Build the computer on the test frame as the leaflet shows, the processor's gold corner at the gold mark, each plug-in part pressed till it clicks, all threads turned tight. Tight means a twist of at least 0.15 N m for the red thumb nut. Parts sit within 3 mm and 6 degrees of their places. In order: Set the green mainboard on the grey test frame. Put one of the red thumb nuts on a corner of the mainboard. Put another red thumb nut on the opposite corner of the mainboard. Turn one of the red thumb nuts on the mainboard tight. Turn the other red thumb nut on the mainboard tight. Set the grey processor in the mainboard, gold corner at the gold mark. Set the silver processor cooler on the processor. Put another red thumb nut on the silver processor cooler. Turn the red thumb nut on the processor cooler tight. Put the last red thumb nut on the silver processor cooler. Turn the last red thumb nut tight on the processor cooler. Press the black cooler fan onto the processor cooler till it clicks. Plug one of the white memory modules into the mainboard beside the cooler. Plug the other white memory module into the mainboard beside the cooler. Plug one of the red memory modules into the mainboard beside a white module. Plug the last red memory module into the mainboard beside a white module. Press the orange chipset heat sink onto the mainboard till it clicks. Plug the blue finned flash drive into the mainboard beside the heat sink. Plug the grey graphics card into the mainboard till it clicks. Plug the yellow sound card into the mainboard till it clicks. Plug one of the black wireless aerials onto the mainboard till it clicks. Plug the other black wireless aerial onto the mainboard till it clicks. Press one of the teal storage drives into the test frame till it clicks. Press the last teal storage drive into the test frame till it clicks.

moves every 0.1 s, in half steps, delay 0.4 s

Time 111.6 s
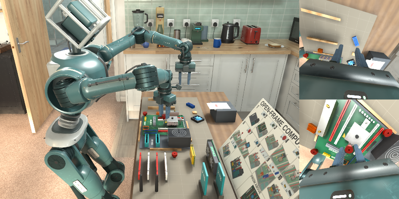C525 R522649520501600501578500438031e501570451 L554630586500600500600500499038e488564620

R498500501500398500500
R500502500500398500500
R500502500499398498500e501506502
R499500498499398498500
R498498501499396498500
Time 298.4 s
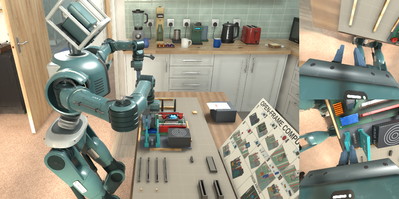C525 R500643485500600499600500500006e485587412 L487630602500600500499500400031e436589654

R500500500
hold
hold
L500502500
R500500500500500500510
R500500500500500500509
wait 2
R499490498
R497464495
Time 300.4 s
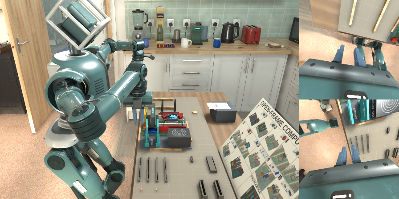C525 R492622459501600500600499499020e462583394 L487630602500600500499500400031e436589654

hold
hold
hold
hold
hold
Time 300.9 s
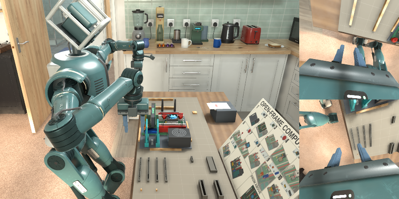C525 R489625449500600500600500499050e448586388 L487630602500600500499500400031e436589655

hold
hold
hold
hold
hold
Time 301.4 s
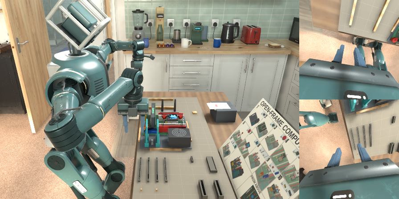C525 R489625449500600500600500499050e448586388 L487630602500600500499500400031e436589654

hold
hold
hold
hold
hold
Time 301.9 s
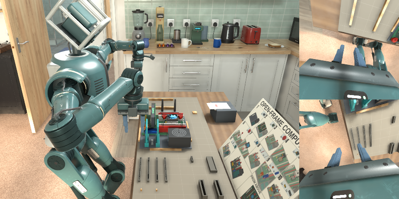C525 R489625449500600500600500499050e448586388 L487630602500600500499500400031e436589654

done
